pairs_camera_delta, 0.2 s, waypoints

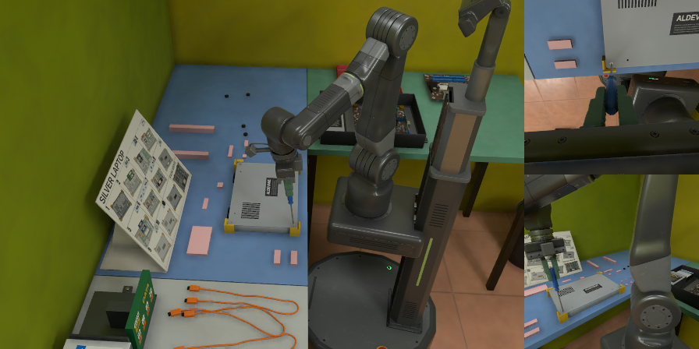R 75 41 1465, 14 74 66, 3 -67 74, 13. Base. Camera 1151, 0 -76 -65

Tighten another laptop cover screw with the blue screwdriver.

position x=+0 y=+0 z=+1 rotation rx=+3.4 ry=+18.4 rz=+17.0 grip=-9 | base forward=-1 left=+1 turn_left=-0.1
